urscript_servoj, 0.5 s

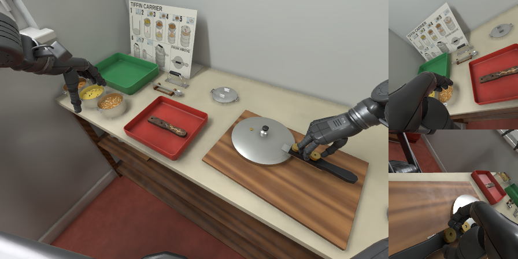R joints 107 58 -104 52 133 -98 -107, 508 -449 871, 1 0 -100, -21 98 0, 35, tips 15 22 124, 23 72 126, 7 72 126, -10 41 66, -21 39 60. L joints 117 52 -74 118 80 -97 64, 467 192 1051, 0 0 -100, -100 0 0, 96, tips 15 12 123, 21 -106 124, 4 -106 125, -13 -107 122, -28 -104 102. Torso joints 187. Base. Camera 118 -206 1368, 64 20 -75, 22 -97 -7
servoj([1.8691, 1.0169, -1.8130, 0.9080, 2.3205, -1.7189, -1.8746]) # right
rq_move(161) # right
set_thumb([0.015, 0.022, 0.124]) # right
set_index([0.023, 0.072, 0.126]) # right
set_middle([0.007, 0.072, 0.126]) # right
set_ring([-0.010, 0.041, 0.066]) # right
set_little([-0.021, 0.039, 0.060]) # right
servoj([2.0471, 0.9070, -1.2881, 2.0606, 1.4043, -1.6848, 1.1156]) # left
rq_move(0) # left
set_thumb([0.015, 0.012, 0.123]) # left
set_index([0.021, -0.106, 0.124]) # left
set_middle([0.004, -0.106, 0.125]) # left
set_ring([-0.013, -0.107, 0.122]) # left
set_little([-0.028, -0.104, 0.102]) # left
set_torso([0.187])
set_base([0.000, 0.000, 0.0000])

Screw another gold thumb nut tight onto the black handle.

servoj([1.8617, 0.9857, -1.8121, 0.8677, 2.3077, -1.7670, -1.9322]) # right
rq_move(169) # right
set_thumb([0.015, 0.024, 0.124]) # right
set_index([0.023, 0.068, 0.126]) # right
set_middle([0.007, 0.069, 0.126]) # right
servoj([2.0472, 0.9074, -1.2877, 2.0608, 1.4052, -1.6848, 1.1158]) # left
set_base([0.000, 0.000, -0.0002])
